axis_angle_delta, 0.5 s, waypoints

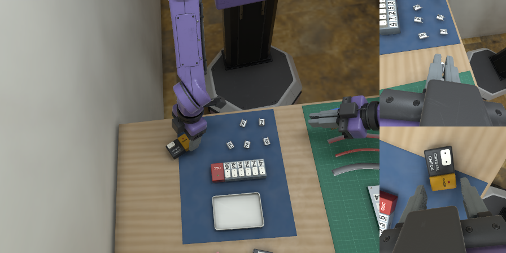R 528 -327 826, 11 -21 -97, -89 -45 0, 59. L 565 22 873, -34 -74 -58, -91 42 0, 8. Camera 887 -254 1680, -42 -6 -91, 14 98 -13

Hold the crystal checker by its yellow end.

right position: 0.1 -0.8 -2.3; rotation: -0.16 -0.11 -0.98 1.7
left position: -0.1 0.1 0.0; rotation: -0.78 0.53 -0.32 0.1; gripper: 0.0
